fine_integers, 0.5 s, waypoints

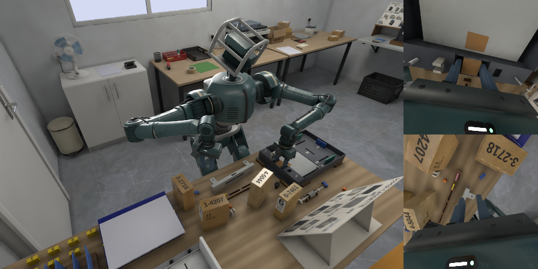R 295 -313 988, 0 0 -100, -76 -65 0, 26. L 348 105 831, 0 1 -100, 100 0 0, 42. Base. Camera 874 -662 1673, -69 39 -61, 50 86 -2
29492,-31314,98791,28538,-13114,-51,2603,34783,10546,83093,-22179,-22141,-103,4213,0,0,0

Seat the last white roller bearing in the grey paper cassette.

29481,-31295,98780,28537,-13112,-49,2603,34924,10887,85882,-21830,-22559,74,4303,0,-10,0
